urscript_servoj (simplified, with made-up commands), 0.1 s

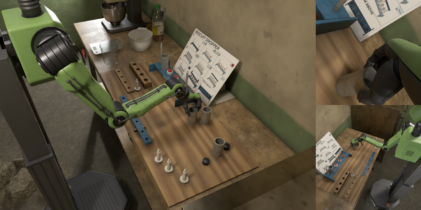R joints 21 4 83 -64 -19, 611 -212 93, 7 -27 -96, 97 24 0, 41, tips 15 20 124, 24 76 125, 6 76 125, -10 41 65. Torso joints 887. Base. Camera -13 -934 969, 38 64 -66, 86 -50 0
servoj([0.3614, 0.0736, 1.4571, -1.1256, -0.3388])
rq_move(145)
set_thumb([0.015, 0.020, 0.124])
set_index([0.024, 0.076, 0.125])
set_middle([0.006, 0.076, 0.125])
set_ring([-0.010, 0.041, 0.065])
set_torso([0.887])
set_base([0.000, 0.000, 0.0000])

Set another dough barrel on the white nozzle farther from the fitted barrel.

rq_move(189)
set_thumb([0.016, 0.037, 0.120])
set_index([0.023, 0.066, 0.123])
set_middle([0.006, 0.066, 0.122])
set_ring([-0.010, 0.041, 0.062])
set_base([0.000, 0.000, -0.0003])
